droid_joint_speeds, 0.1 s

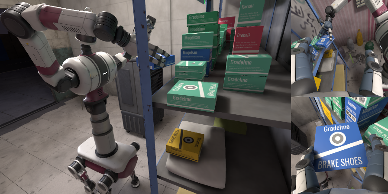R joints 162 25 21 95 -157 44 -161, 568 -104 414, 36 74 -57, 90 -45 -1, 117, tips 0 -70 146, 23 78 145, 0 65 149, -23 86 141. L joints 143 76 85 112 -19 -59 33, 361 183 530, 18 -95 -25, -90 -7 -42, 126, tips 0 76 145, 23 -74 147, 0 -74 147, -23 -74 147. Torso joints 262. Camera 873 -720 523, -46 80 -39, 88 47 -8

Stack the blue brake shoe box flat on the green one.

[-0.02, -0.12, -0.18, -0.46, 0.01, 0.15, 0.25, 0.19, 0.000, 0.000, 0.000, 0.000, 0.000, 0.000, 0.000, 0.000, 0.000, 0.000, 0.000, 0.000, 0.00, 0.01, 0.00, 0.00, 0.00, 0.00, 0.00, 0.00, 0.000, 0.000, 0.000, 0.000, 0.000, 0.000, 0.000, 0.000, 0.000, 0.000, 0.000, 0.000, 0.000]
